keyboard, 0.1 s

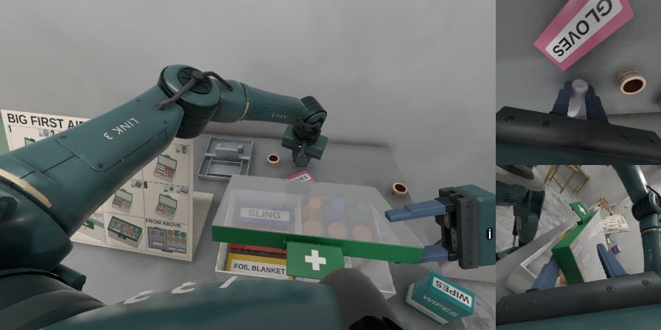R 232 346 171, -96 26 -4, -25 -82 52, 62. L 160 520 504, 10 97 23, -88 -2 48, 24. Base. Head 21 47. Camera 553, 0 73 68, 100 0 0

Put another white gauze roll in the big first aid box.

R> d3 r10 w10 k4 e1 j2 x1 L> a12 r19 s3 k1 e2 x5
